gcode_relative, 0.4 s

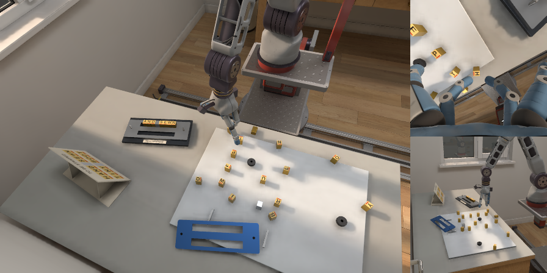R 690 -93 81, 0 -1 -100, -54 -84 1, 126, tips 18 -98 131, 18 104 128, -18 20 147, -18 -20 147. Camera 1184 108 758, -50 -29 -82, -39 92 -8

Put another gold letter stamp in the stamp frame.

G91 G1 X-2.6 Y10.1 Z-17.3 A0.2 B0.2 C1.2 S126.1
